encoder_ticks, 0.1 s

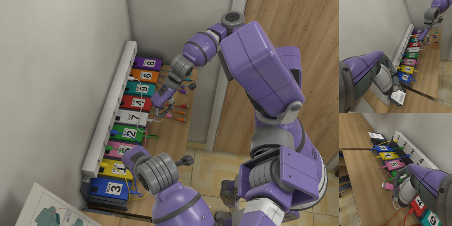R joints 91 67 -83 127 71 -53 28, 406 -145 1002, -11 8 -99, 79 61 -4, 0, tips 17 38 106, 23 51 108, 7 44 67, -10 42 60. L joints 139 74 -85 115 113 -80 3, 391 233 1263, 0 0 -100, -71 70 0, 5, tips 17 -32 106, 18 -62 108, 6 -43 74, -10 -41 66. Torso joints 488. Base. Camera 256 595 2078, 10 -57 -82, -98 -17 0
3085,2813,1106,3493,2856,1449,2365,0,17,38,106,23,51,108,7,44,67,-10,42,60,3632,2893,1079,3361,3331,1140,2077,5,17,-32,106,18,-62,108,6,-43,74,-10,-41,66,488,0,0,2048

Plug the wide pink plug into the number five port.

3076,2801,1128,3527,2726,1376,2624,0,19,47,101,21,43,103,7,44,66,-10,42,60,3632,2893,1079,3361,3331,1140,2077,5,18,-32,107,17,-61,107,6,-43,74,-10,-41,66,488,0,0,2048
